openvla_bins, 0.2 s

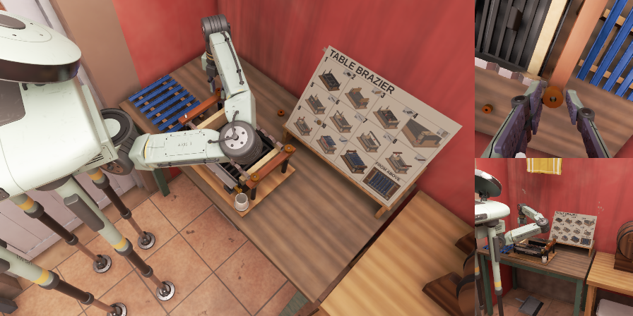R -65 -241 1161, 0 54 84, -91 -34 22, 34. Base. Camera 1022, 0 -54 -84

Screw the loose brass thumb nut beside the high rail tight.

128 128 128 128 127 127 71 128 128 128
